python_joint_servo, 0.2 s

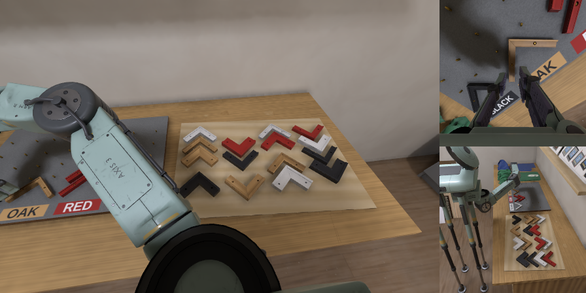R joints -30 107 -101 62 -70 88 136, 543 564 74, 0 0 -100, -72 -70 -1, 26. Torso joints 619. Base. Head -8 50. Camera 232 -11 525, 64 -9 -77, -14 -99 0
arm.servo_j([-0.523, 1.867, -1.764, 1.079, -1.221, 1.542, 2.368])
arm.gripper.move(0.026)
torso.move(0.619)
base.move(0.000, 0.000, 0.000)
head.move(-0.141, 0.872)

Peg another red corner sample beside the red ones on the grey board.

arm.servo_j([-0.427, 1.898, -1.734, 1.205, -1.209, 1.542, 2.312])
arm.gripper.move(0.030)
head.move(-0.139, 0.871)
